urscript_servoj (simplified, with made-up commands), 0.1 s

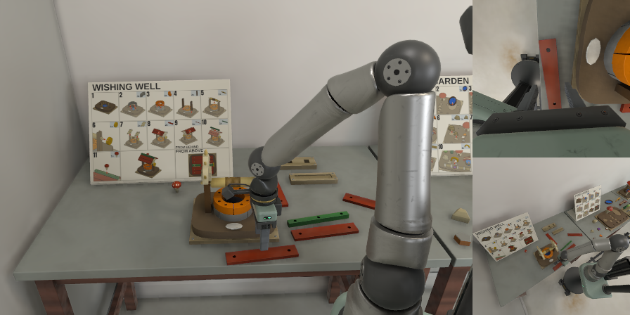R joints 78 12 62 136 -16 40 -38, 352 -109 963, 0 1 -100, 56 -83 -1, 54. Torso joints 519. Camera 71 585 1611, 40 -78 -48, -89 -45 -1
servoj([1.3537, 0.2055, 1.0869, 2.3650, -0.2711, 0.6988, -0.6635])
rq_move(130)
set_torso([0.519])

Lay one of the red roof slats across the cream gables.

servoj([1.3411, 0.2184, 1.0743, 2.3754, -0.2937, 0.6823, -0.6589])
